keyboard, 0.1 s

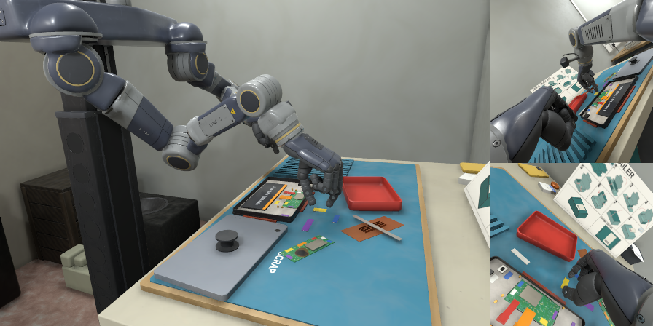R 137 266 623, 0 100 0, 95 0 -33, 9, tips 15 30 124, 15 64 126, 6 44 74, -10 40 66, -21 39 60. L 70 216 848, 32 79 -53, -41 61 68, 0, tips 21 -44 80, 17 -47 124, 6 -44 75, -10 -40 66, -22 -39 60. Base. Camera 1140, -1 28 96, 100 5 0

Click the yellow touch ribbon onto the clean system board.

R> f2
